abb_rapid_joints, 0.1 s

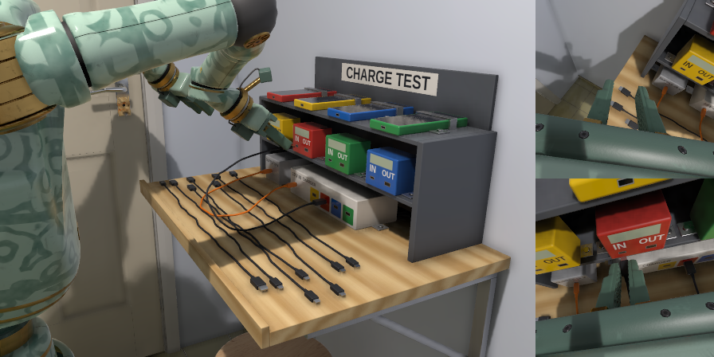R joints 116 1 -117 95 -154 84 86, 589 37 128, 77 0 -64, 0 -100 1, 11. L joints 103 54 -94 141 85 -126 -33, 486 247 178, 73 26 -64, 34 -94 0, 30. Torso joints 277. Base. Camera 101 -855 372, 43 85 -30, 89 -45 -1
T_ROB_R: MoveAbsJ [115.6,0.7,-117.3,95.2,-153.9,84.0,85.6], vmax, fine, tool0;
T_ROB_R: g_MoveTo 11.2;
T_ROB_L: MoveAbsJ [102.5,54.3,-93.9,140.8,84.9,-126.0,-33.4], vmax, fine, tool0;
T_ROB_L: g_MoveTo 29.7;
Set_torso [277.1];
Set_base [0.0,0.0,0.0];

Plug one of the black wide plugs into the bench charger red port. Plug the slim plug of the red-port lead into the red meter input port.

T_ROB_R: MoveAbsJ [115.0,0.7,-117.1,93.2,-153.5,82.9,84.7], vmax, fine, tool0;
T_ROB_R: g_MoveTo 0.0;
Set_base [0.1,-0.1,0.0];
